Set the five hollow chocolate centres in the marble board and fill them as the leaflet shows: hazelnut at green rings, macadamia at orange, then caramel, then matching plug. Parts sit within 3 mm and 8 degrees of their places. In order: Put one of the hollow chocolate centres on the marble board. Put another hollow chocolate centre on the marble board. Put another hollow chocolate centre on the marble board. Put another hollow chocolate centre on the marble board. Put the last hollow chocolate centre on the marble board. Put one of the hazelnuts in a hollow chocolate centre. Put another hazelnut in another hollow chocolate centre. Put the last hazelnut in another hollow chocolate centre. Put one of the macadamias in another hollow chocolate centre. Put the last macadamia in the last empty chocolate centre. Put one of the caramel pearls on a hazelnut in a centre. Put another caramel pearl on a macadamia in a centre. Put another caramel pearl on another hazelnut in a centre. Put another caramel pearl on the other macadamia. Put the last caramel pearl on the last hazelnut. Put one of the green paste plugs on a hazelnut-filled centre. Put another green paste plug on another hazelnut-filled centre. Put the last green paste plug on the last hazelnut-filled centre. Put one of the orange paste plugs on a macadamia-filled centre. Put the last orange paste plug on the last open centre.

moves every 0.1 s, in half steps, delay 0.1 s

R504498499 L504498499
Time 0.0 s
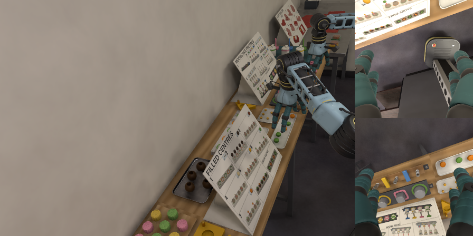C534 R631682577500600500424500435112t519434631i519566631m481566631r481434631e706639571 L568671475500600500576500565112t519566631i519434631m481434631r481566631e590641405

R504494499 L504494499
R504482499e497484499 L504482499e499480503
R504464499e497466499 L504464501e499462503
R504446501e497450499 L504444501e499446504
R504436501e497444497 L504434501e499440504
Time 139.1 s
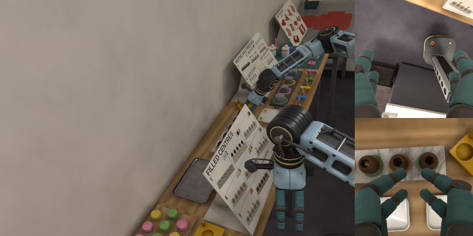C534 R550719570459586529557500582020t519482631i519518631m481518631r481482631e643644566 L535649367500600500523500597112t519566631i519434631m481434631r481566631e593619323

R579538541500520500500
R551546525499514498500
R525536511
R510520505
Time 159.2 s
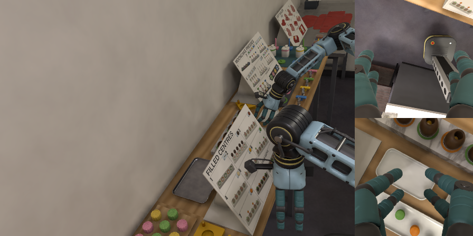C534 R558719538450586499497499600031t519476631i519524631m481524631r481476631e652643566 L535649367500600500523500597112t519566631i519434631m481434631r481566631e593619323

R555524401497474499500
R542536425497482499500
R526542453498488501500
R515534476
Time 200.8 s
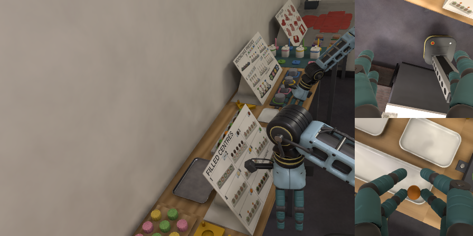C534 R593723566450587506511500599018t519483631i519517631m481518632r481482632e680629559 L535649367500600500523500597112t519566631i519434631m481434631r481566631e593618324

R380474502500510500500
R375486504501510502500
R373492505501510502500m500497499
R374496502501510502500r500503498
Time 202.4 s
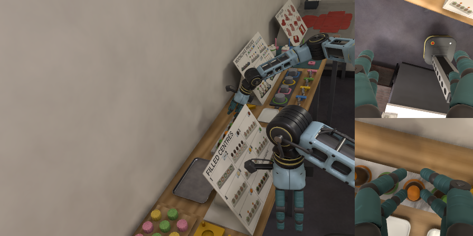C534 R527719568452587513526500597018t519483631i519517631m481517631r481483631e627649562 L535649367500600500523500597112t519566631i519434631m481434631r481566631e593619323

hold
hold
Rr500504499
R504500499
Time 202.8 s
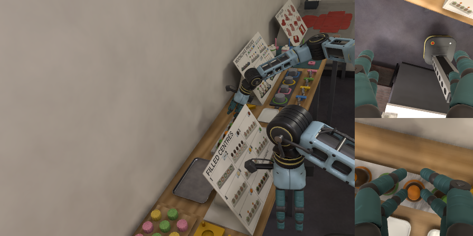C534 R527719568452587513527500596018t519483631i519517631m481517631r481483632e627649562 L535649367500600500523500597112t519566631i519434631m481434631r481566631e593619323

R508508499
R512518498
R512524498
R508524499
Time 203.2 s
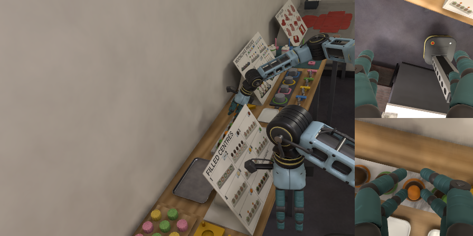C534 R528721567452587513527500596018t519483631i519517631m481518632r481483631e627649562 L535649367500600500523500597112t519566631i519434631m481434631r481566631e593619323

R506520500m500496498
R504516499
R502510499
hold
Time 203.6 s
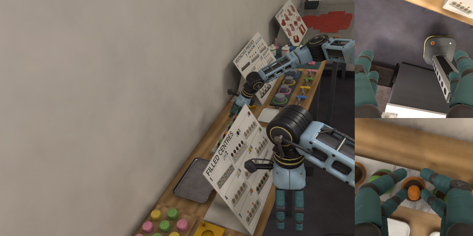C534 R528724567452587513527500596018t519483631i519517631m481517631r481483631e627650562 L535649367500600500523500597112t519566631i519434631m481434631r481566631e593619323

Rr500504498
hold
Rr500503498
hold
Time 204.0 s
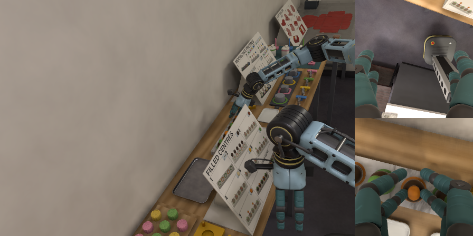C534 R528724567452587513527500596018t519483631i519517631m481517631r481483631e627650562 L535649367500600500523500597112t519566631i519434631m481434631r481566631e593619323

hold
Rt500493500i500507500m500504500r500496499
Rm500506500r500494500
Rm500507500r500494500
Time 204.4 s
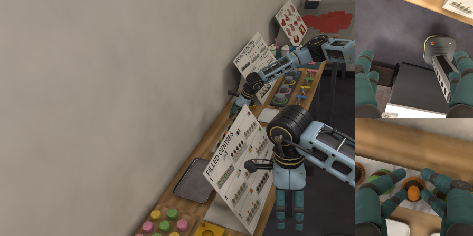C534 R528724567452587513527500596027t519478631i519521631m481520631r481480630e627650562 L535649367500600500523500597112t519566631i519434631m481434631r481566631e593619323

hold
hold
Rr500499501
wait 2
R504476499t500488500i500512500m500512500r500488500
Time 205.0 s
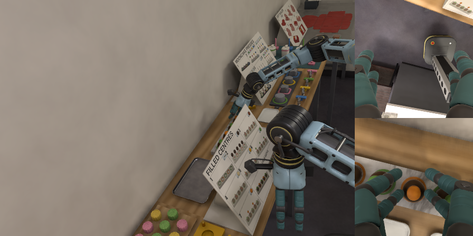C534 R528724567452587513527500596032t519476631i519524631m481524631r481476631e627650562 L535649367500600500523500597112t519566631i519434631m481434631r481566631e593619323

R504450499t500476500i500524500m500524500r500476500
R509416495
R518396492m500515500
R534384482
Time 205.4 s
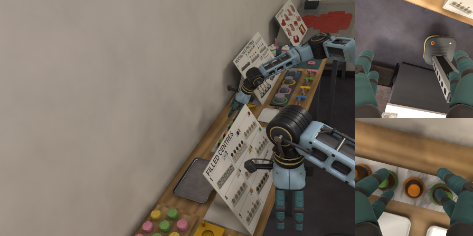C534 R529714567452586513527500596076t519453631i519545631m481546631r481455631e630647563 L535649367500600500523500597112t519566631i519434631m481434631r481566631e593619323

R548384473
R558390466
R562400464
R557418468
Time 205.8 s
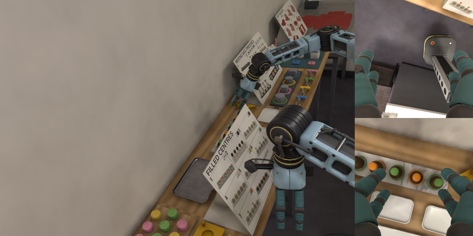C534 R537695562451586514527500596079t519452631i519547631m481548631r481453631e640641566 L535649367500600500523500597112t519566631i519434631m481434631r481566631e593619323

R548436473
R530460483
R516480490
hold
